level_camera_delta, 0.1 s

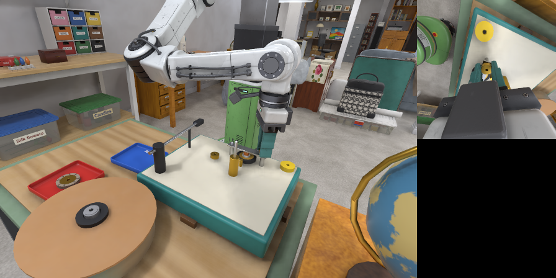R 155 287 486, 0 100 0, -2 0 -100, 24. Base. Camera 1208, 2 47 88, 100 -4 0

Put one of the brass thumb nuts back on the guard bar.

R499498500500497500510 B500500500
